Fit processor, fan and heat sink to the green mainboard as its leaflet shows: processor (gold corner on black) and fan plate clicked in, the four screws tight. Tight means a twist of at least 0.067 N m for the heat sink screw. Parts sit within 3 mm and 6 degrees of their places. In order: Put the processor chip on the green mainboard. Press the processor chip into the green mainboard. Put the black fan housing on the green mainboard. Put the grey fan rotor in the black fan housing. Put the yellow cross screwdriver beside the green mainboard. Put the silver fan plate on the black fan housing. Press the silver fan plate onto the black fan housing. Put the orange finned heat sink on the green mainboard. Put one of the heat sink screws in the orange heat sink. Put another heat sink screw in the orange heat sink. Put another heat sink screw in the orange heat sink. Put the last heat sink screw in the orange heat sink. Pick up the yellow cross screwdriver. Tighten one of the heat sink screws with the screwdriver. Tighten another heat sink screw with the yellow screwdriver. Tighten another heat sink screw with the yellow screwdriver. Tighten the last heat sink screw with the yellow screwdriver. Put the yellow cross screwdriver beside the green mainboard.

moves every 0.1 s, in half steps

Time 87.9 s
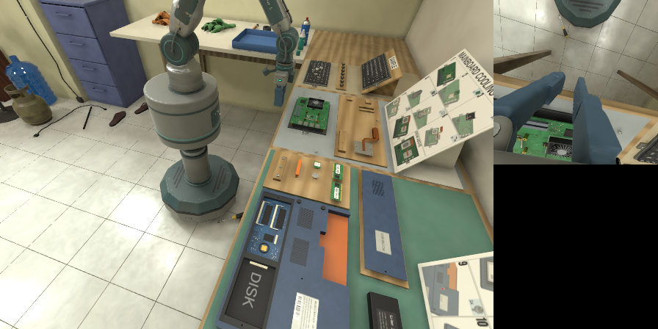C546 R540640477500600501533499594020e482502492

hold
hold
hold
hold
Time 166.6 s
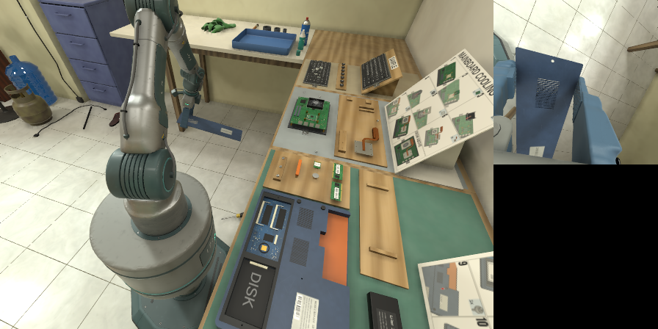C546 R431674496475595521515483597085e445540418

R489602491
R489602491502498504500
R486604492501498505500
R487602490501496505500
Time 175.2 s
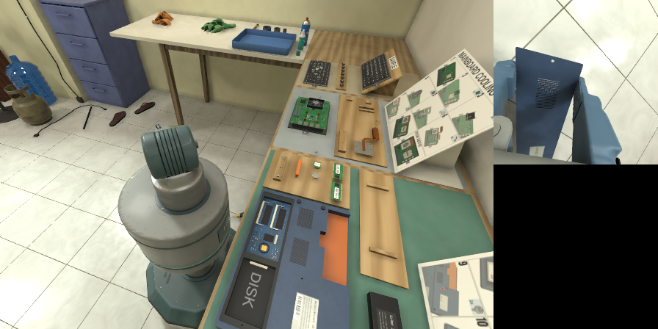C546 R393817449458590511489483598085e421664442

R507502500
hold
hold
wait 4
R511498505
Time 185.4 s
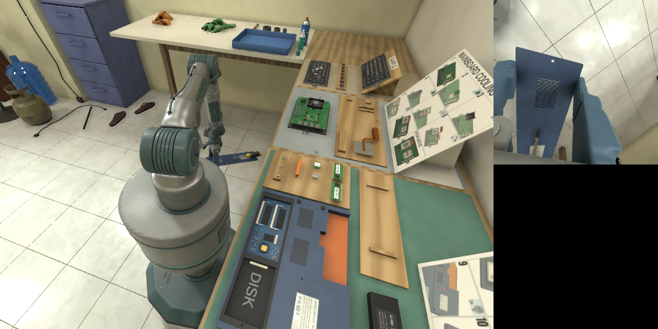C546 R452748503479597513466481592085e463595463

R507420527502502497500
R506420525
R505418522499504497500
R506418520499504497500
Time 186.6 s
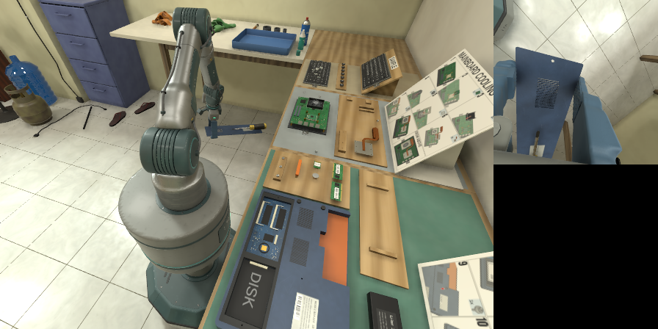C546 R455700514485597517477480595085e461558450

R501416503500510496500
R501414503500510496500
R503416499500510496500
R504414498500510496500
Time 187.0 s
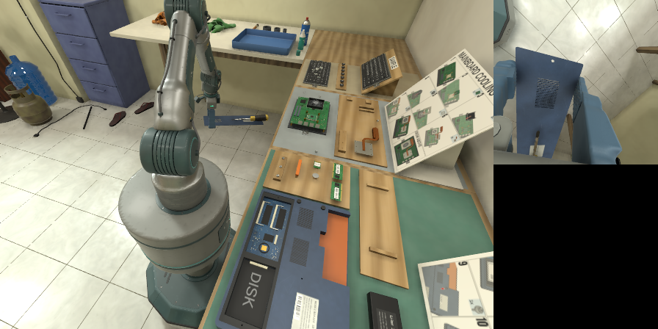C546 R455683515488598518484480597085e459546443

R504416498500510496500
R505414496500512496500
R506416494500512496500
R507414492500512496500
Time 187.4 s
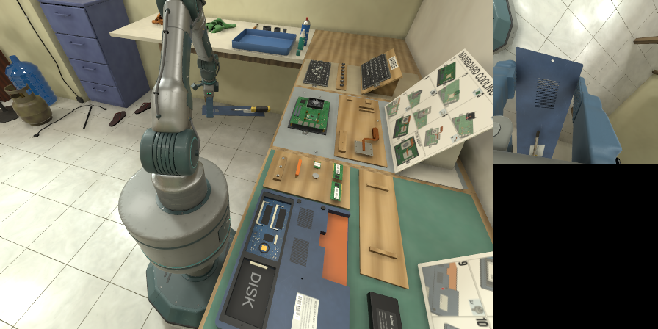C546 R456667514492598519491480598085e458536434

R508416491500512496500
R508416491500512496500
R509416489499512497500
R510416487498514496500
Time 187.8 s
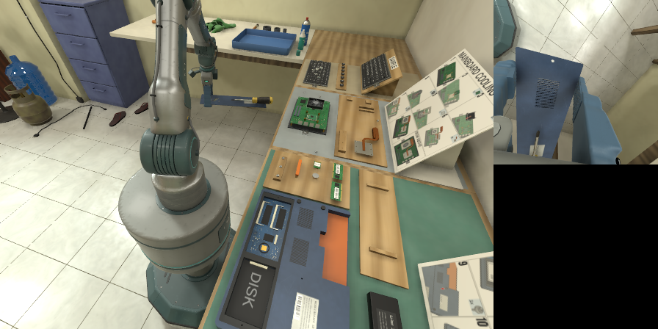C546 R457650512495598520500480598085e457528425

R511416486499514495500
R509418485500514496500
R510420483500512496500
R510424483499512497500
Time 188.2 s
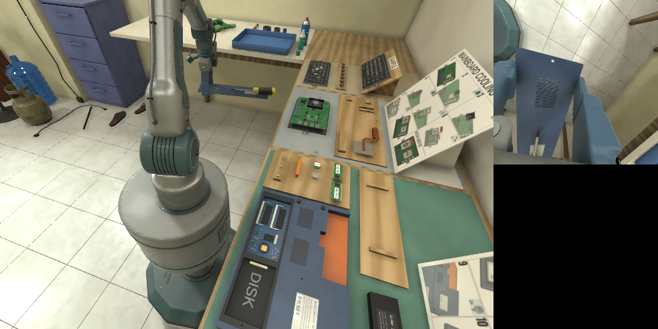C546 R460634510499598520509480598085e456522415

R509428485498512496500
R508434486498512496500
R507442488499510497500
R506448490499508497500
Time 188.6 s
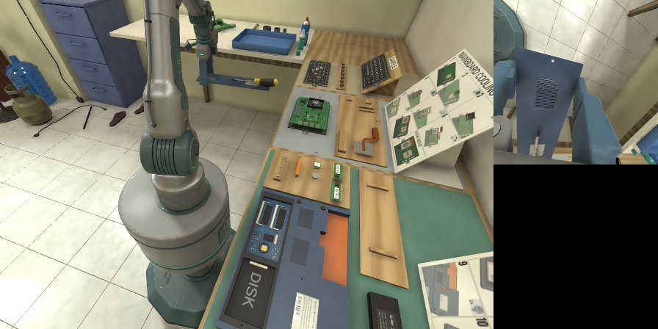C546 R461622507502598520517480597085e456518408

R506456490499506497500
R505462491499506497500
R504468493499504497500
R502474492499504497500
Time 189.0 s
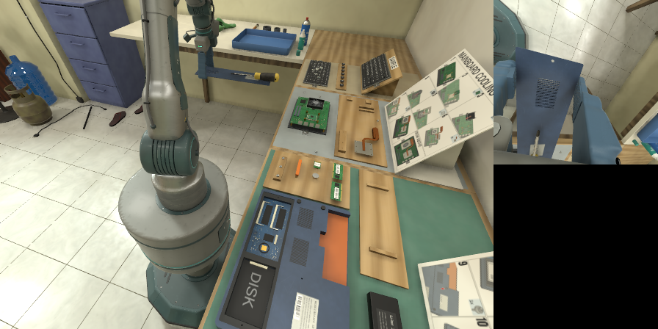C546 R463614506503598520521480596085e456516405

R501482494
R500488496
hold
hold
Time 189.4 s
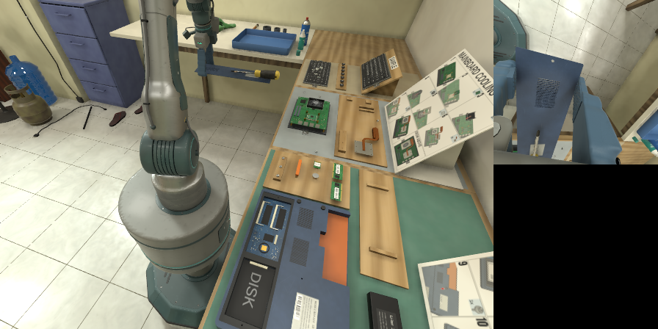C546 R463612505504598519522480596085e456516404

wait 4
R502498497499502497500
R506498494499504497500
R512496488498506499500
R519496484498506499500
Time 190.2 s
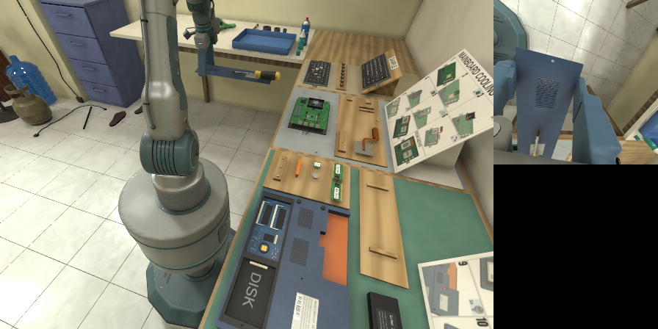C546 R464612504504598519524480595085e456515403

R527496479499510497500
R533498476499512497500
R541498471499516497500
R549498466499518497500
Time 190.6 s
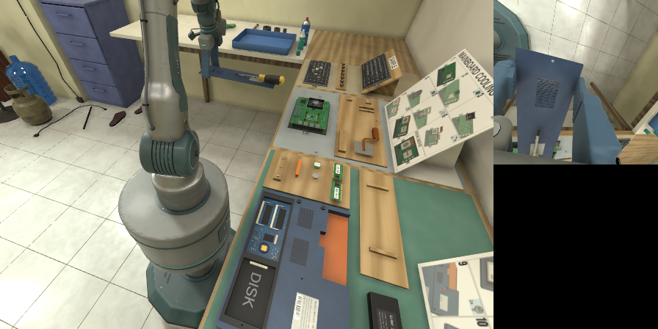C546 R470612500506598519532480593085e458514400

R555498459499520497500
R560498455499522497500
R565498451498524499500
R568498450498526496500
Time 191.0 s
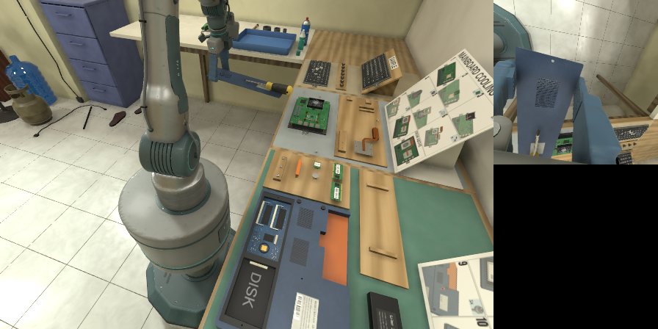C546 R482612492509598518545480587085e460512394

R572500447498526496500
R571498449498526496500
R571498449497526498500
R569498448497526498500
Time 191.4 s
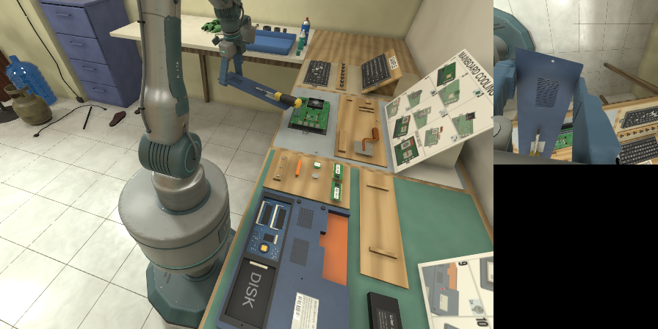C546 R496613482512598515560480577085e462511389

R568500445498526496500
R567500443498526496500
R566500442498526496500
R563498442499524497500
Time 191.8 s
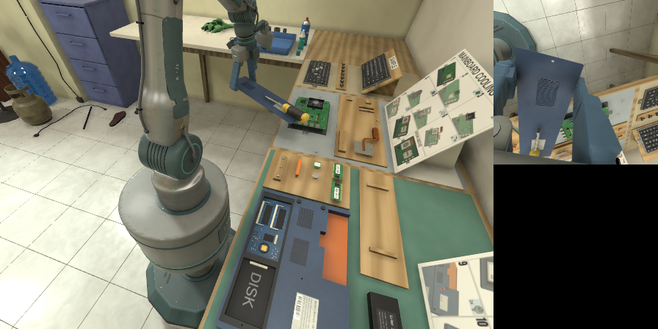C546 R510613471515598513573480565085e464510385

R561498441498524496500
R561498439497524498500
R559500437497524498500
R558500435497522498500
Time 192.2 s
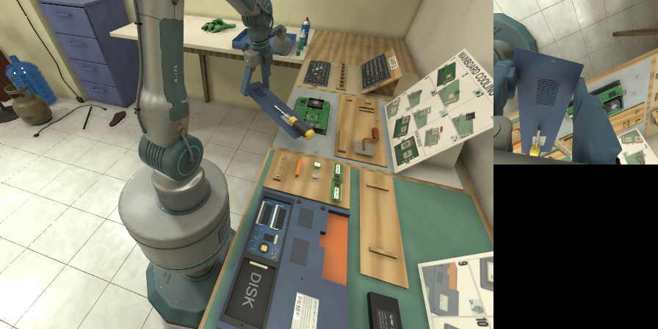C546 R523614459517598510583480552085e466509381

R557500434497522498500
R555500433497522498500
R553500432498520499500
R551500431498520499500
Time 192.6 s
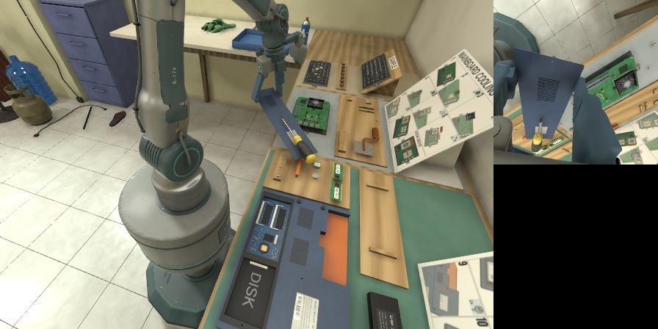C546 R534614446518598507590480539085e467509377

R551500431497520498500
R549502431497520498500
R550500430499520497500
R550500430499520497500
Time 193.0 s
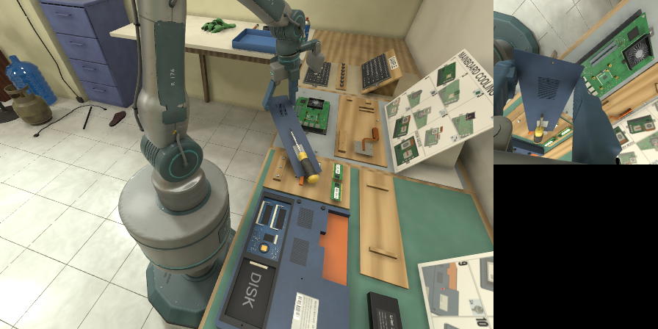C546 R544615433519598504594480527085e468509375

R551500428498520499500
R550502430498520499500
R550502430498520499500
R550502430498520499500
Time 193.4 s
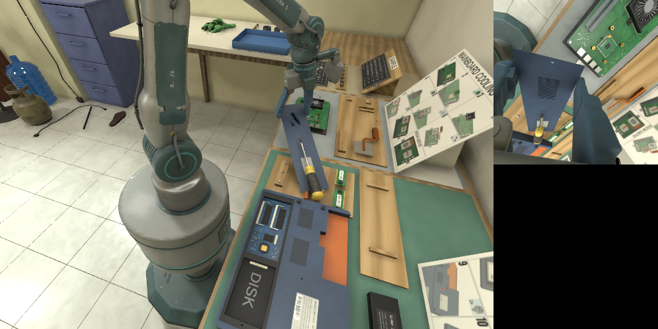C546 R555616419520598501597481513085e471509373

R550502430498518499500
R550500430499518497500
R551500431499518497500
R550504430498518499500
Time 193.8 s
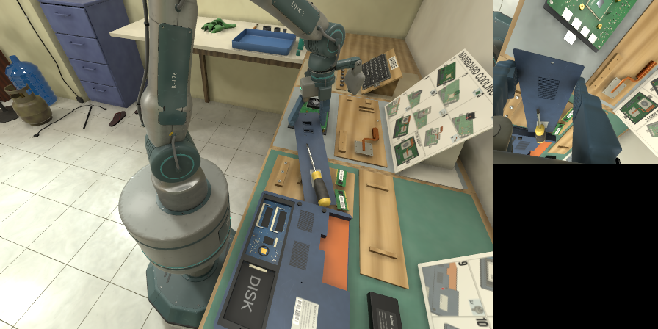C546 R565616406520598498598480500085e475510372

R552506429498516499500
R552506429498514499500
R551504431498514499500
R553506432497514498500
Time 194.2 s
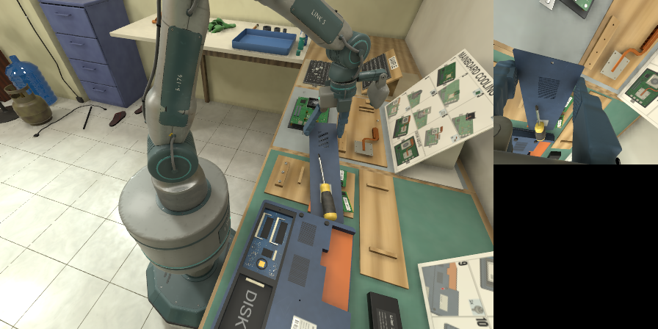C546 R576618392518598496598481488085e483511371

R555508433498512496500
R557510434499510497500
R555510435499510497500
R559510437499508497500
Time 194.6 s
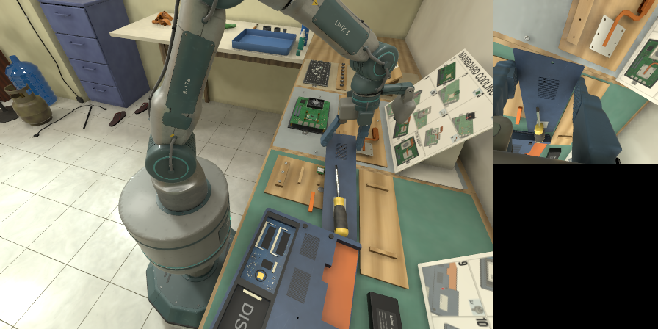C546 R587620380518598494596481478085e492514369

R558512439497506498500
R560516440497504498500
R559518445498504496500
R557520448500504496500
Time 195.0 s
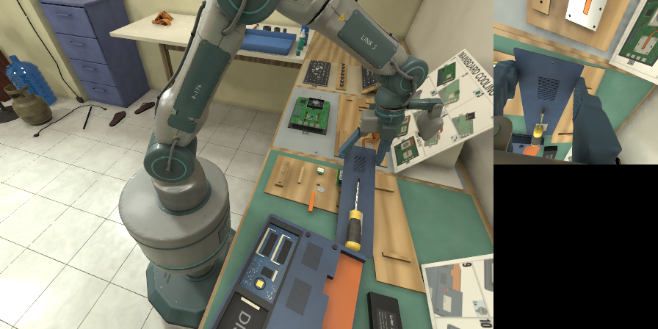C546 R599623368517598492594482471085e502519366

R552522457
R545524464498498496500
R539526474
R532526482
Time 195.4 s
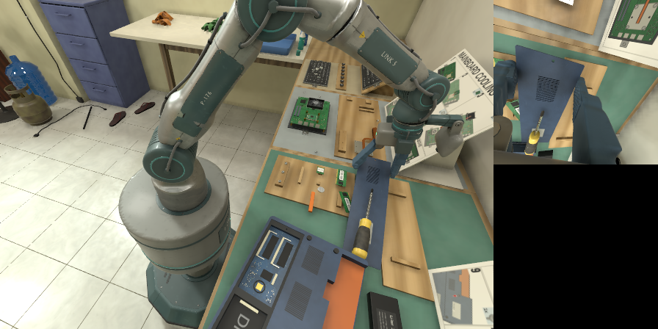C546 R608628362516598491591482464085e511525364

R526522488
R521518492
R512512496
R508506498
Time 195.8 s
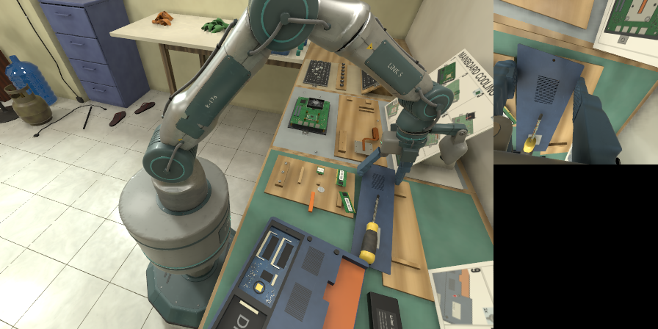C546 R612633360517598491592481466085e516528364

R505500499
hold
hold
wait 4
R503496502499492497500
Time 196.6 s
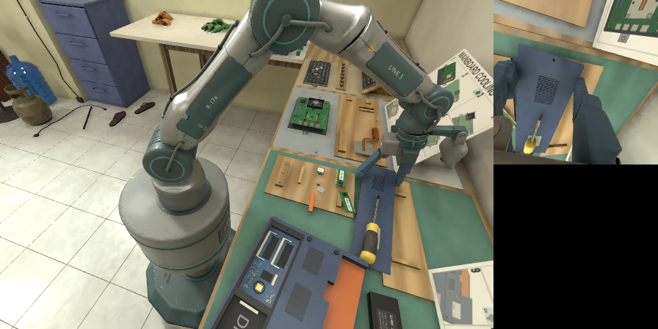C546 R613634359517598491592481465085e516528364

R505498503499496497500
R504498505499502497500
R503500507498504499500
R501500505498508499500
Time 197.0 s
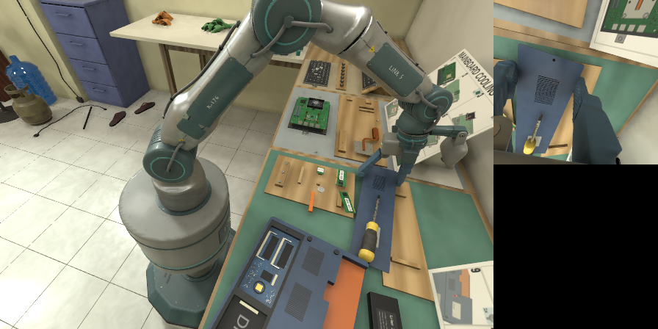C546 R614634360518598489591479463085e517529364

R502502504498510499500
R503502502498510499500
R504504500498508499500
R505506499496506500500
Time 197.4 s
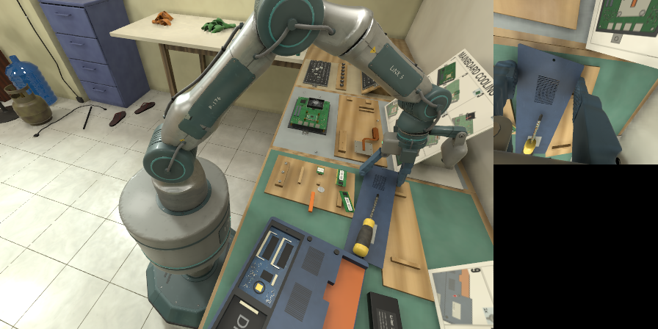C546 R615635360517598487588478458085e518530365

R507508497497506498500
R505504499497504498500
R501500498499502497490
R497498501500500500495
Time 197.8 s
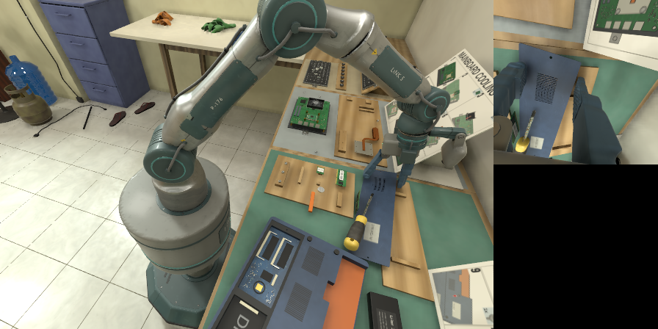C546 R616637360518597484587477456075e519531366

hold
hold
hold
hold
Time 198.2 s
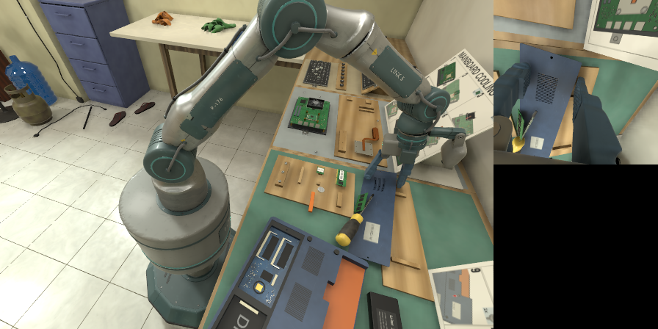C546 R616637360517597484587477456070e520531366

R498474499500500500510
R498452499
R496436500
R487438499502498501460
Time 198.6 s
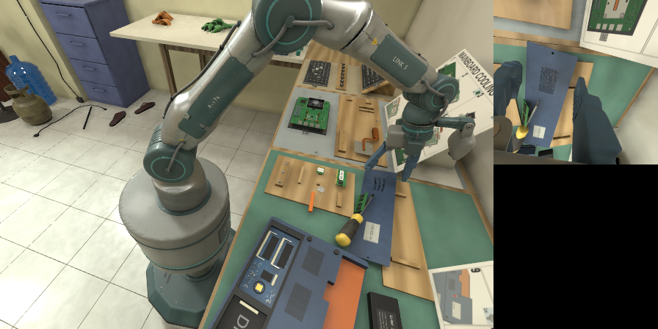C546 R616628360517597485587477456080e517529366

R471436499503492502460
R451430496505486503460
R430428495507482504460
R420426493509482505461
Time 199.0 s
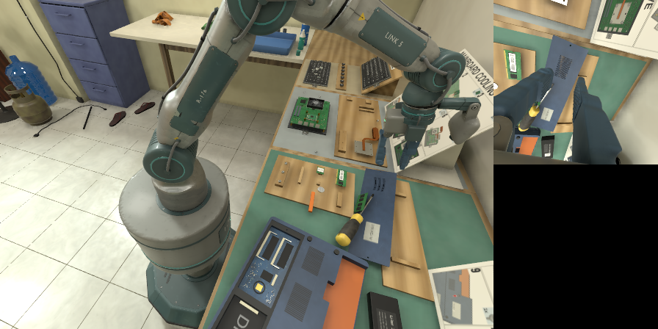C546 R605615360517598490591481464034e506522364

R416428496509480508500
R416426496511480509500
R416428496511478509500
R416426496508480510500
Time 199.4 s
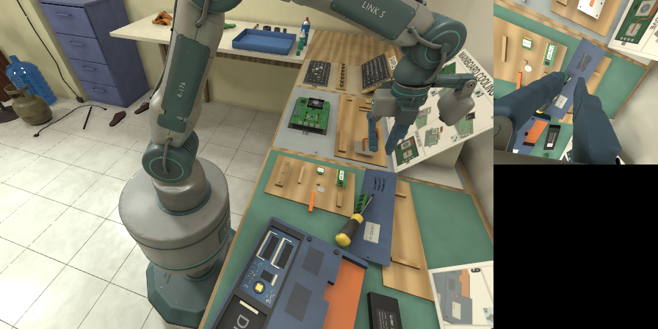C546 R589600359513599499596487477020e490514362

R416426496508480510500
R416426496508480510500
R414426495508478510500
R416428496507480511500
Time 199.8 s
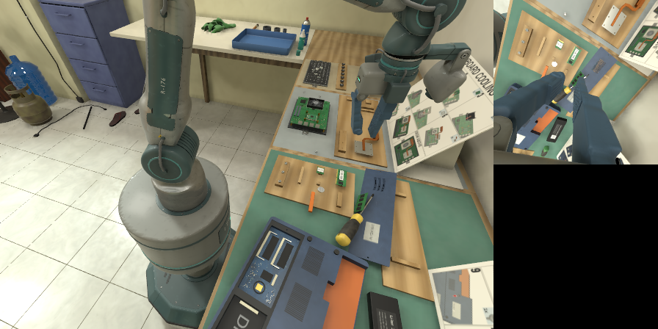C546 R572586358508600506599493491020e476509361

R421432495505482510500
R430440495505484510500
R444452496505486508500
R462466498503490507500
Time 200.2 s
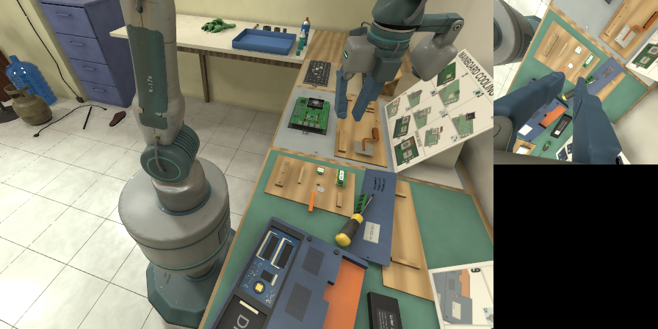C546 R560575357502600510600498501020e465508361

R479480499
hold
hold
hold
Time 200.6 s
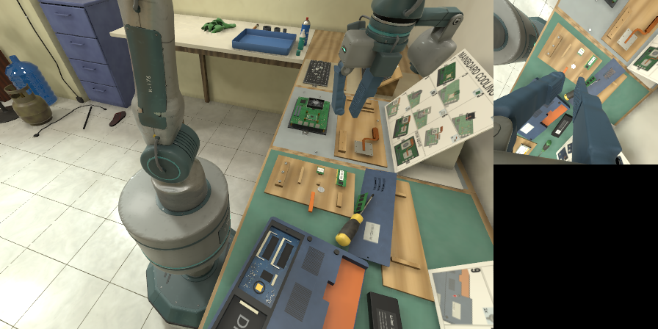C546 R558574357500600510600500502020e464507361

hold
hold
R496500500
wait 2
R497496501
hold
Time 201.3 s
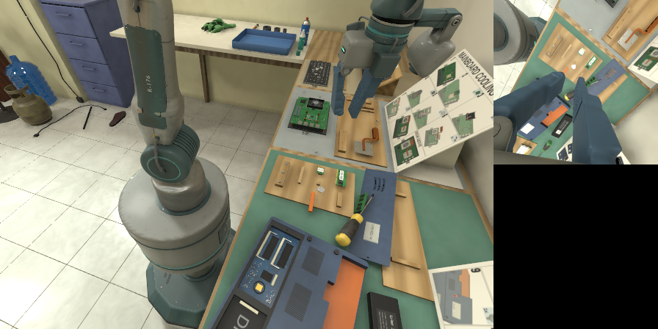C546 R558574357500600510600500502020e464507361

hold
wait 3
R501522487500480500500
R501548471499456497500
R506578452498428496500
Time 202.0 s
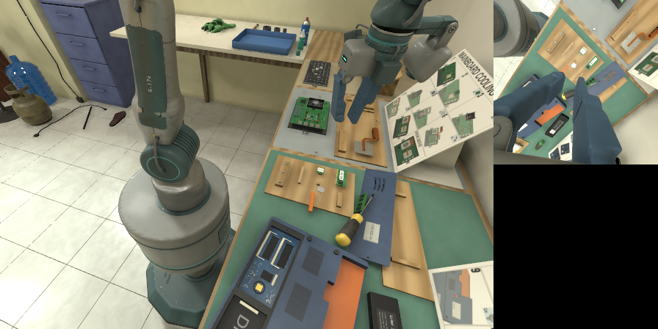C546 R559578355499600510599499516020e465508361

R506592443497408493530
R508600437497394493500
R507602434497390493500
R509602435497390493500
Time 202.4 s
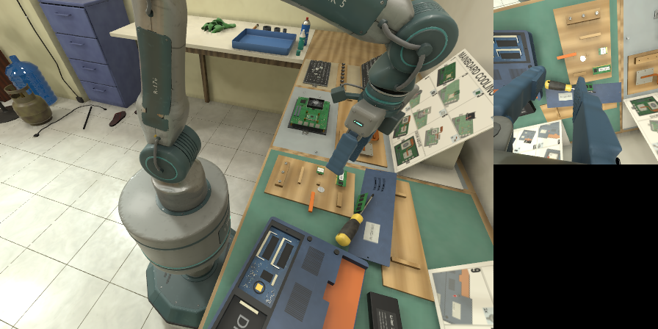C546 R560598343498600508566496575050e473509358

R508602437496390495500
R507598439496388495500
R506592443497386493500
R506580452495384492500
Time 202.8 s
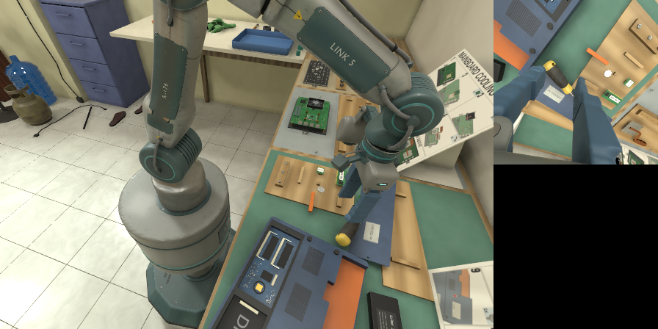C546 R562618331497600505495495600050e483512353

R506566464495386490500
R504550479495402492500
R502538489496426495500
R499522497497460498500
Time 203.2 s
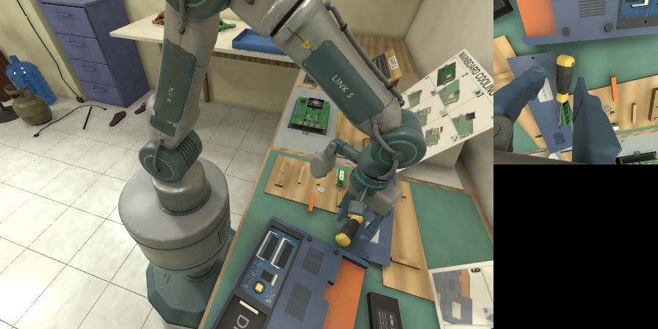C546 R563630325500600501433499575050e488514350

hold
R499498502498498499500
hold
hold
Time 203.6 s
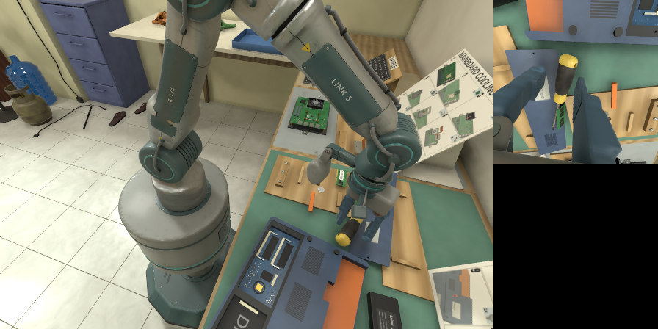C546 R563631325500600500428500570050e488514350

R497498501
hold
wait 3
R498510499500498500495
R498524499
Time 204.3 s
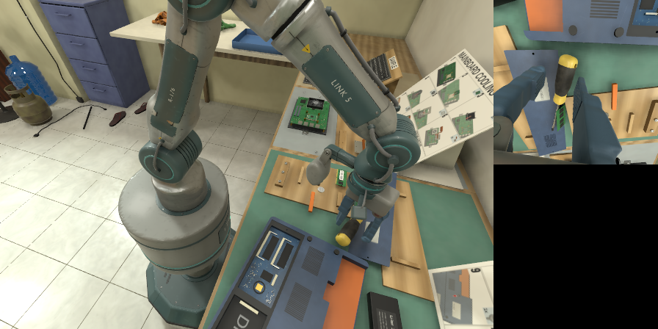C546 R563633325500600500428500569050e489514350

R499530497500498500500
R501524498
R500520500
R500516500
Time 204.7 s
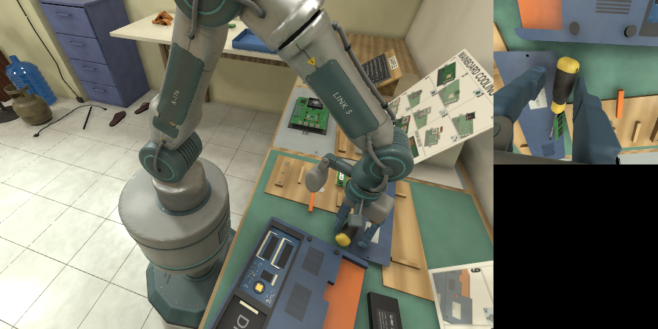C546 R564638325500600500428500569045e492515349

R501512498500498500500
R501506498
R501502498
hold
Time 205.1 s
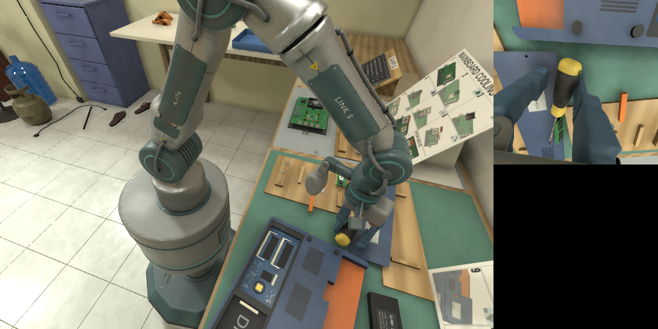C546 R564639324500600500427500568045e493516348

hold
R497498501500500500476
hold
hold
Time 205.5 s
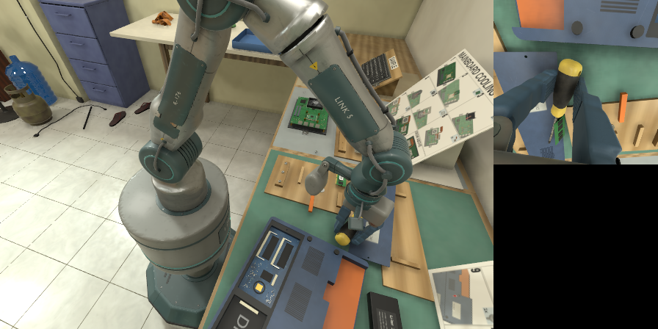C546 R564639324500600500427500568030e493516348

hold
R499498502
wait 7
R499496502498498499500
R497494501500494500500
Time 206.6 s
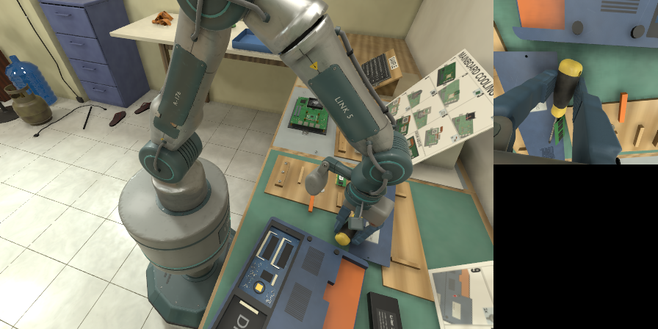C546 R564639324500600500427500568030e493516349

R497492501500492500500
R497492498500492500500
R498494499500492500500
R498494499500494500500
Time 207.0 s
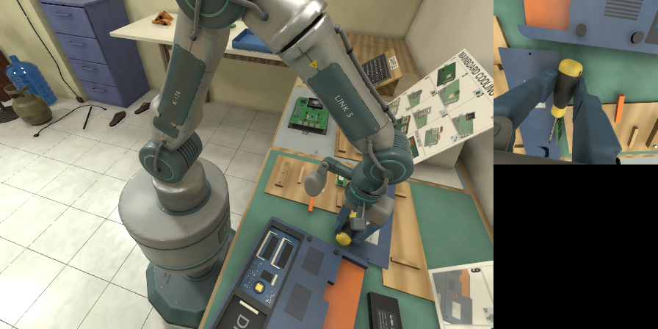C546 R564639324500600500423500563030e493516349

R499496497500494500500
R499496497500492500500
R498498499500492500500
R498496499501492498500
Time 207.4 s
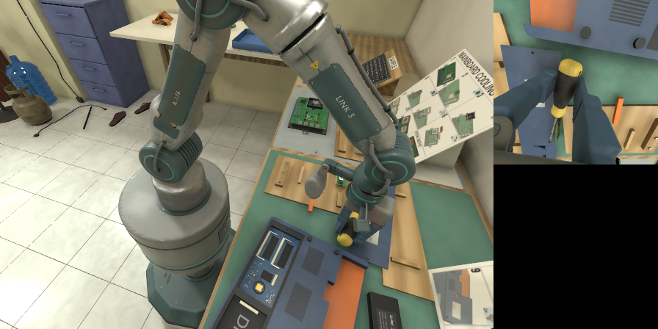C546 R564638323500600500420499560030e493516348

R498496499499492497500
R498496499498492499500
R500496500500494500500
R500496500500494500500
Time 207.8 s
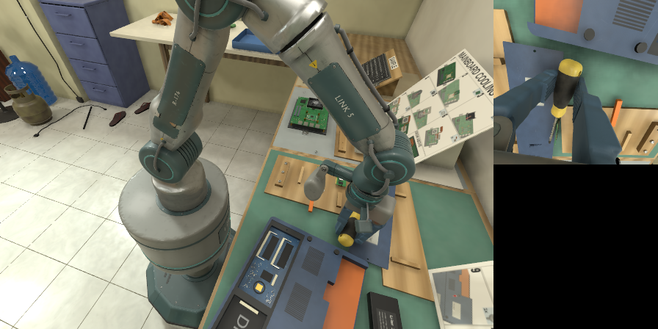C546 R564638323500600500417500555030e493516348

R498496499500492500500
R498498499500492500500
R498496499500492500500
R498496499500494500500
